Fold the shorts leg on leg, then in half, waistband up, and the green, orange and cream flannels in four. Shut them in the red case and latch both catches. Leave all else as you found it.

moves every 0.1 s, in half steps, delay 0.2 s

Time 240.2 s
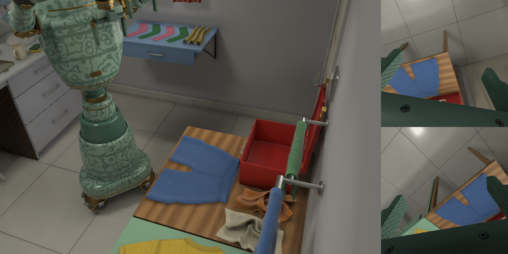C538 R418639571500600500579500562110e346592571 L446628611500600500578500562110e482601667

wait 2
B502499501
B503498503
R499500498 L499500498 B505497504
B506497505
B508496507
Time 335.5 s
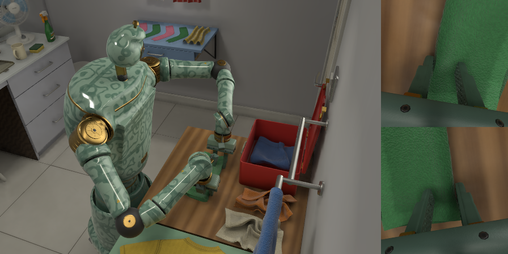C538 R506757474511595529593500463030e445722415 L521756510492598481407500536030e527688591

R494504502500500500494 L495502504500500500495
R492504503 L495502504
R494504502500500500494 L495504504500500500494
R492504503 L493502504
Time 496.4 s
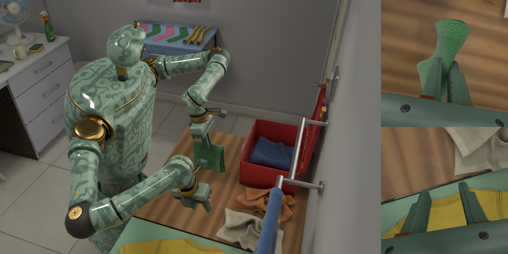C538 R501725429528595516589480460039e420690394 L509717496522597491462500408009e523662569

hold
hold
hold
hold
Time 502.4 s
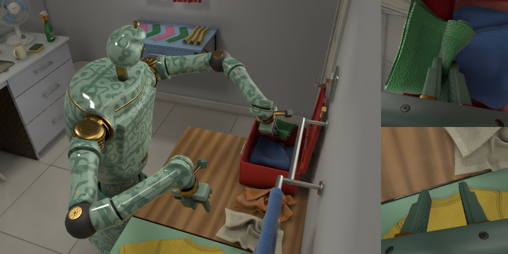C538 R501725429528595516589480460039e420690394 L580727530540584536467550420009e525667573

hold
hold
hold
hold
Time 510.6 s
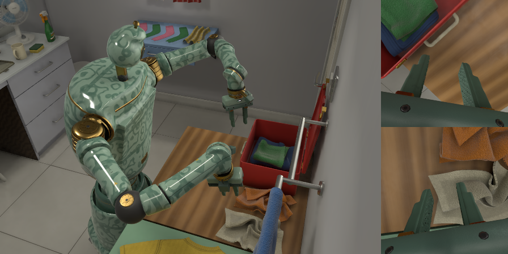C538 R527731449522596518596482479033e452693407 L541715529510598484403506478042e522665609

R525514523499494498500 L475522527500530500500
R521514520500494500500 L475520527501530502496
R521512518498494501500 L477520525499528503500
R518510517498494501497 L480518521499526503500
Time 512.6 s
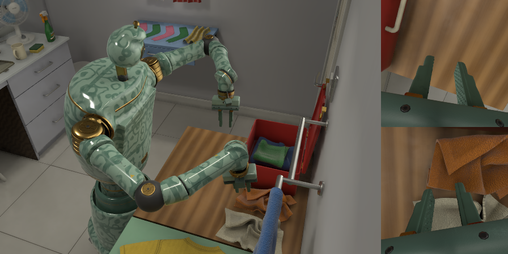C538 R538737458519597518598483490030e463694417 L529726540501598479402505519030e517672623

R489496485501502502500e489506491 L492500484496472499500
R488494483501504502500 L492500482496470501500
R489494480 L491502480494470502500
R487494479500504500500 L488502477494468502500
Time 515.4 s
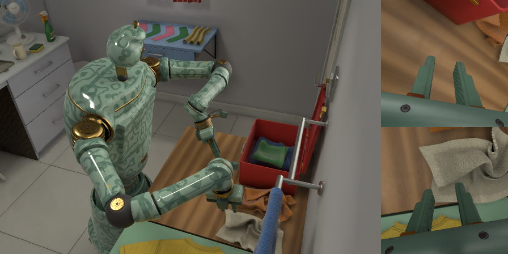C538 R524733434518597519595488471030e445692403 L519733501538587470496469405027e527684585

R494500494500504500500 L515512461479470499500e498486467
R496500495501504502500 L517512461479470499500e496486463
R496500495 L519512462479470499500e496488461
R496500495501502502500 L520512464480472498500e494494462
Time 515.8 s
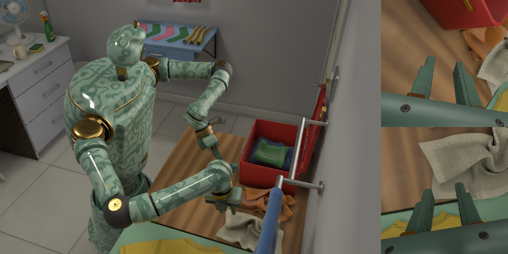C538 R523733432518597518594488469030e444692403 L523736492546582466518454413027e527682578

R496500493503504501500 L522512463481472500500e494498462
R494500496 L520512464481472500500e491500461
R496502495500502500500 L520512464480472498500e491500461
R496500495500502500500 L519510468480472498500e489498461
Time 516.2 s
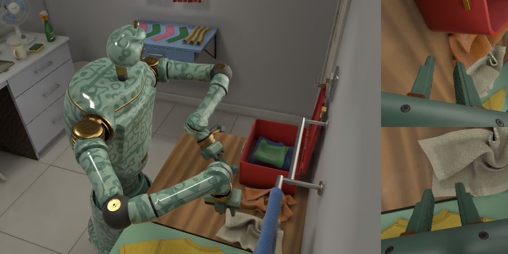C538 R522734430517597519594490466030e443692402 L528739484554576465536441427027e525680569

R497500497501504502500 L519510468481474500500e487494460
R497498497 L519508468483476499500e485492461
R497500497500502500500 L517510473483476499497e486494463
R497500497500502500500 L514508479483478499497e487496466
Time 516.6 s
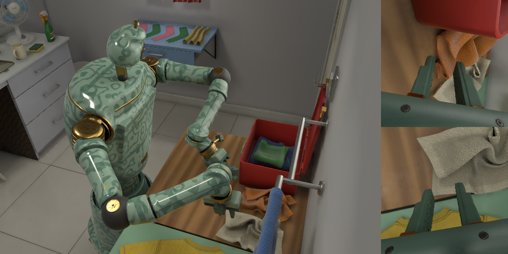C538 R521734429517597519593491465030e442692402 L532741476562571467549432445027e523680560

R497500499 L513506481485480501500e488498470
R498498501500502500500 L507502489492488501500
R498498501
L498498501
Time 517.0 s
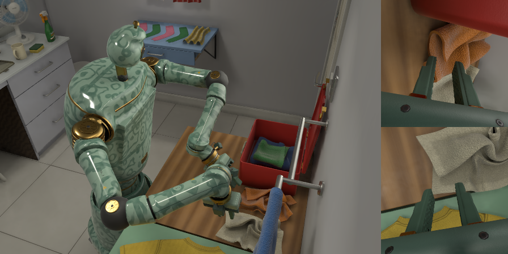C538 R521734429517597519593491463030e442692402 L536743471567567469556426462024e520679552

hold
hold
hold
L504502494496492499500e494498487
R499500498 L507504489489484499500
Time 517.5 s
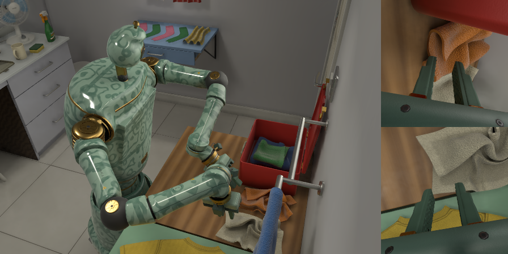C538 R521734429517597519592491463030e442693402 L536743471567567469556426463024e520679551

R499500498501502502500 L507502489489484499500
L504498494494490500500
hold
R498498501
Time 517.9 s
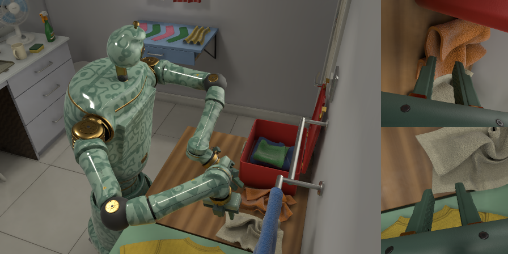C538 R521734428516597519592492462030e442692402 L537744469570565472559424473024e518680548

hold
hold
L504504501
L508508499502500499500
L514514498
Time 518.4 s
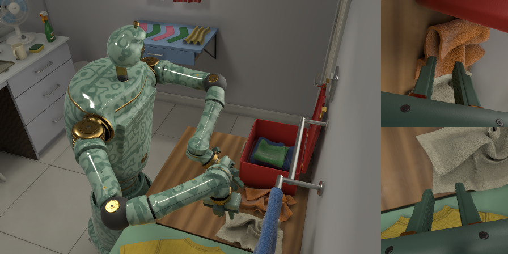C538 R521734428516597519592492462030e442692402 L537744469571565472560424474024e518680548

L518518496502502499500e497510497
L522518495502504499500e499510496
L521516493502504499500
L519516494
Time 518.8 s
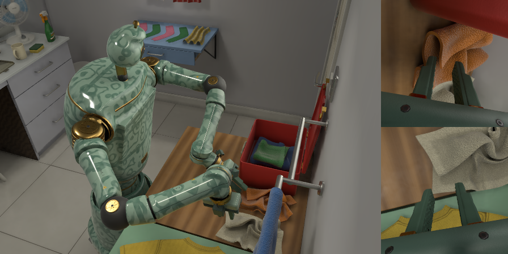C538 R521734428516597519592492462030e442692402 L541747468571565472559424472024e518682548

L517510494
L515506495
L515502495
L515502495
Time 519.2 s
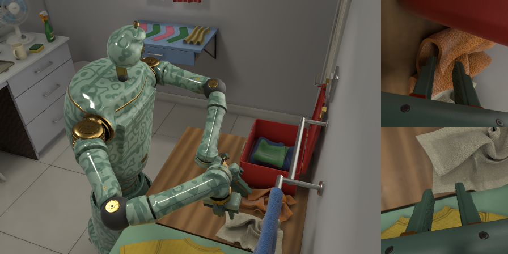C538 R521734428516597519592492462030e442692402 L546751466570565472559425471024e517685547

L513502496
L509500497
L506498498
hold
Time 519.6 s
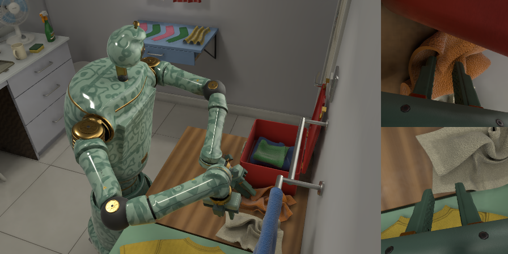C538 R521734428516597519592492462030e442692402 L549751465570566472559425471024e517687547

L500498500
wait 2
L494498502
L489500506
L487500506
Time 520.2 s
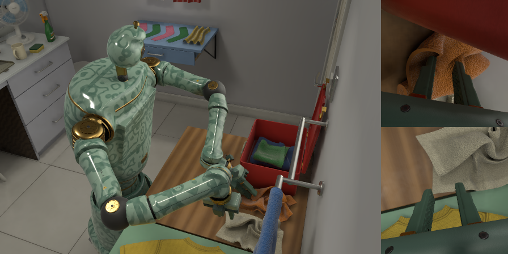C538 R521734428516597519592492462030e442692402 L550751465570565472559425471024e517687547

L486500509
L487500511
L489500512
L491500511
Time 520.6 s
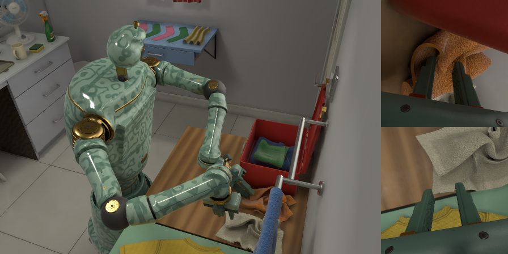C538 R521734428516597519592492462030e442692402 L547752466570565472559424471024e517687547

L495500510
hold
hold
hold
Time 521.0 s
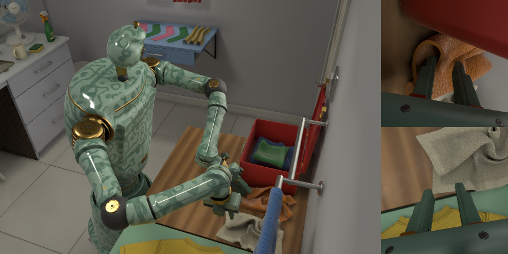C538 R521734428516597519592492462030e442692402 L545752469570565472559424471024e518686549

L499498504506500498503e495486491
L503496509511500496506
L506492511513500494500
L506496511513500496500
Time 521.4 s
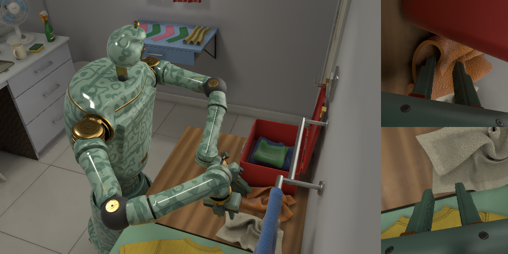C538 R521734428516597519592492462030e442692402 L546751469571565474558425468030e518685548

L510496505508500497500
L512498498
L513498496
L513498496
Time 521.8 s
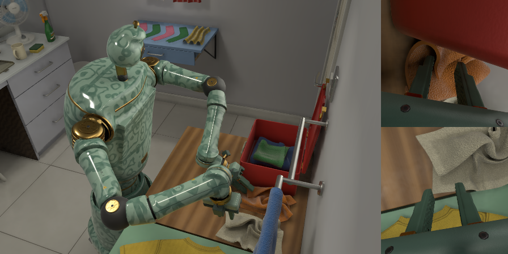C538 R521734428516597519592492462030e442692402 L548751471573565479556426463030e517682546

L513498496
L511496494
L506496494
L503496497
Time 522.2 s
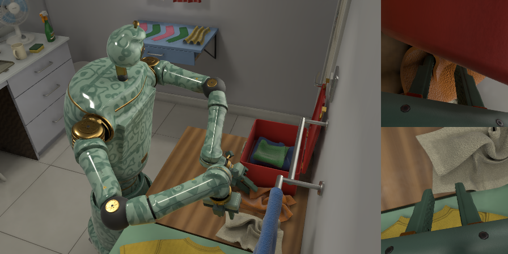C538 R521734428516597519592492462030e442692402 L551751470573565479556426463030e517683546

hold
L500498500
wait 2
L498500501500500500496
L496502501500500500491
L497504503
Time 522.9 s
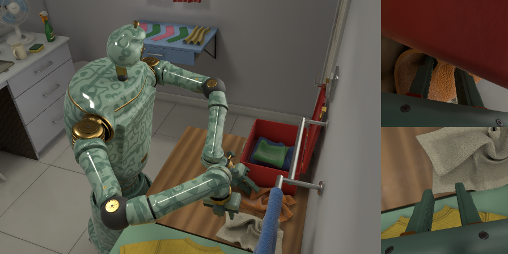C538 R521734428516597519592492462030e442692402 L552750469573565478556426463030e517684546

L497504503500500500495
L497504503
L496502501500500500495
L496502501
